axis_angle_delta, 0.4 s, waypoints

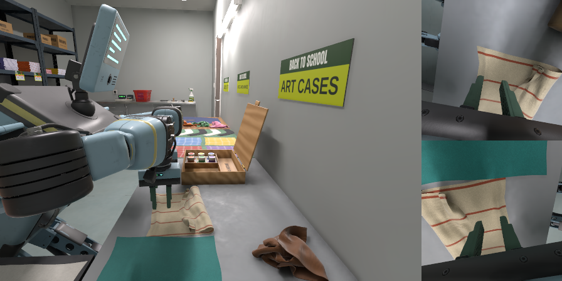R 423 -159 63, 0 8 -100, -99 -12 -1, 30. L 403 -20 62, 1 -6 -100, 99 13 0, 30. Base. Camera 524 -751 398, 7 97 -23, 100 -6 2

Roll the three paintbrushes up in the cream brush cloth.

right position: -1.2 -0.1 -4.9
left position: -0.9 -0.3 -4.9; rotation: 0.44 -0.57 -0.70 0.7
base: 0.0 0.0 0.0
